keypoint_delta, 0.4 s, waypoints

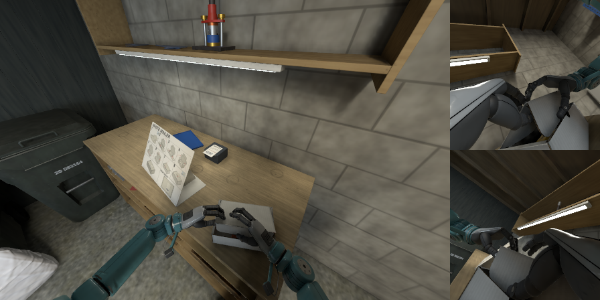R 41 555 272, -70 50 51, -22 -83 52, 73, tips 12 3 124, 21 90 126, 4 90 125. L -21 558 291, 85 52 7, -48 82 -30, 11, tips 12 -42 124, 21 -69 125, 4 -67 125. Base. Head 11 37. Camera 674, 0 60 80, 100 0 0

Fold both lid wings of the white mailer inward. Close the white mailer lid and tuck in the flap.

R504499501499496501500503496t499504500i500500500 L505486520435566474506512477t503528500i499483500m501483500 B500500500 E500501
